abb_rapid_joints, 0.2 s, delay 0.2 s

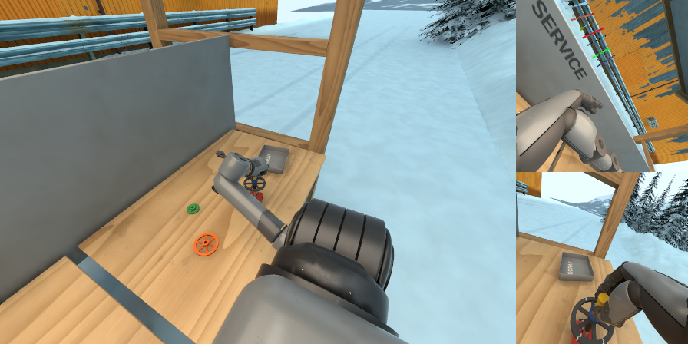R joints -5 21 18 104 -27 -93 96, 397 -613 167, 22 -28 -94, -38 -91 18, 13, tips 17 31 124, 25 59 125, 6 60 125, -13 40 67. L joints 10 61 35 121 98 -59 98, 533 320 628, 31 -95 10, -92 -27 30, 96, tips 17 13 122, 29 -106 123, 6 -107 125, -18 -107 121. Torso joints 782. Base. Head -62 41. Camera 90 -75 706, 36 -67 -65, -88 -47 0
T_ROB_R: MoveAbsJ [-4.6,21.3,17.9,103.7,-27.0,-92.8,96.0], vmax, fine, tool0;
T_ROB_R: g_MoveTo 12.6;
T_ROB_R: Set_thumb [17.1,30.5,124.2];
T_ROB_R: Set_index [24.6,59.1,125.2];
T_ROB_R: Set_middle [5.6,60.2,125.1];
T_ROB_R: Set_ring [-13.1,40.2,66.7];
T_ROB_L: MoveAbsJ [10.2,61.2,35.2,121.4,97.9,-59.0,98.5], vmax, fine, tool0;
T_ROB_L: g_MoveTo 96.0;
T_ROB_L: Set_thumb [16.8,12.7,121.9];
T_ROB_L: Set_index [29.1,-106.0,123.5];
T_ROB_L: Set_middle [5.6,-106.9,124.6];
T_ROB_L: Set_ring [-18.0,-107.0,121.0];
Set_torso [782.0];
Set_base [0.0,0.0,0.0];
Set_head [-61.7,40.5];

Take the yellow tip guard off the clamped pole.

T_ROB_R: MoveAbsJ [-4.6,21.3,17.9,103.8,-27.0,-92.8,96.0], vmax, fine, tool0;
T_ROB_R: g_MoveTo 0.0;
T_ROB_R: Set_thumb [20.1,56.2,113.7];
T_ROB_R: Set_index [23.4,42.5,119.2];
T_ROB_R: Set_middle [5.6,44.8,118.5];
T_ROB_R: Set_ring [-13.2,40.3,61.3];
T_ROB_L: MoveAbsJ [10.2,61.2,35.3,121.4,97.9,-59.0,98.4], vmax, fine, tool0;
T_ROB_L: Set_thumb [16.8,12.6,122.0];
Set_base [-0.1,0.0,0.0];
